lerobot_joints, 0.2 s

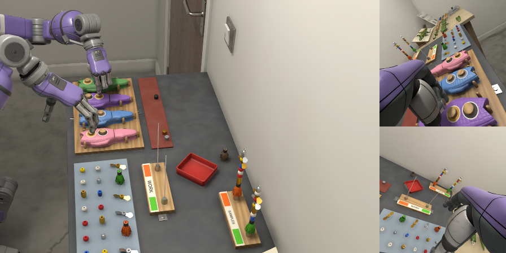R joints 129 59 -61 107 -103 98 -137, 520 -254 303, 0 0 -100, 100 0 0, 96, tips 15 -12 123, 21 106 124, 4 106 125, -13 107 122. L joints 64 50 -22 114 81 -76 -21, 490 170 78, 7 -12 -99, -50 86 -14, 0, tips 21 -44 80, 17 -48 124, 6 -43 75, -10 -40 66. Torso joints 379. Base. Camera 828 -1165 1088, -1 76 -65, 100 7 6
{"right_j1.pos": 128.7, "right_j2.pos": 58.6, "right_j3.pos": -60.8, "right_j4.pos": 106.7, "right_j5.pos": -102.7, "right_j6.pos": 98.1, "right_j7.pos": -136.5, "right_grip.pos": 100, "right_thumb_x.pos": 14.9, "right_thumb_y.pos": -12.0, "right_thumb_z.pos": 123.1, "right_index_x.pos": 21.1, "right_index_y.pos": 105.6, "right_index_z.pos": 124.2, "right_middle_x.pos": 3.9, "right_middle_y.pos": 106.3, "right_middle_z.pos": 125.3, "right_ring_x.pos": -12.5, "right_ring_y.pos": 106.7, "right_ring_z.pos": 121.6, "left_j1.pos": 63.6, "left_j2.pos": 50.1, "left_j3.pos": -21.7, "left_j4.pos": 114.0, "left_j5.pos": 81.3, "left_j6.pos": -75.8, "left_j7.pos": -20.8, "left_grip.pos": 0, "left_thumb_x.pos": 20.6, "left_thumb_y.pos": -43.8, "left_thumb_z.pos": 80.4, "left_index_x.pos": 17.2, "left_index_y.pos": -48.3, "left_index_z.pos": 124.4, "left_middle_x.pos": 6.3, "left_middle_y.pos": -43.4, "left_middle_z.pos": 74.6, "left_ring_x.pos": -9.7, "left_ring_y.pos": -40.1, "left_ring_z.pos": 65.9, "t1.pos": 379.2, "forward.pos": 0.0, "left.pos": 0.0, "turn_left.pos": 0.0}

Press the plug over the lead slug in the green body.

{"right_j1.pos": 128.6, "right_j2.pos": 58.6, "right_j3.pos": -60.8, "right_j4.pos": 106.7, "right_j5.pos": -102.7, "right_j6.pos": 98.1, "right_j7.pos": -136.6, "right_grip.pos": 100, "right_thumb_x.pos": 14.9, "right_thumb_y.pos": -12.0, "right_thumb_z.pos": 123.1, "right_index_x.pos": 21.1, "right_index_y.pos": 105.6, "right_index_z.pos": 124.3, "right_middle_x.pos": 3.9, "right_middle_y.pos": 106.3, "right_middle_z.pos": 125.3, "right_ring_x.pos": -12.6, "right_ring_y.pos": 106.7, "right_ring_z.pos": 121.6, "left_j1.pos": 60.8, "left_j2.pos": 52.0, "left_j3.pos": -20.1, "left_j4.pos": 113.7, "left_j5.pos": 82.9, "left_j6.pos": -74.6, "left_j7.pos": -23.4, "left_grip.pos": 0, "left_thumb_x.pos": 20.6, "left_thumb_y.pos": -43.9, "left_thumb_z.pos": 80.4, "left_index_x.pos": 17.1, "left_index_y.pos": -47.0, "left_index_z.pos": 124.6, "left_middle_x.pos": 6.0, "left_middle_y.pos": -43.1, "left_middle_z.pos": 75.3, "left_ring_x.pos": -9.8, "left_ring_y.pos": -40.2, "left_ring_z.pos": 65.7, "t1.pos": 379.3, "forward.pos": 0.1, "left.pos": 0.1, "turn_left.pos": 0.0}
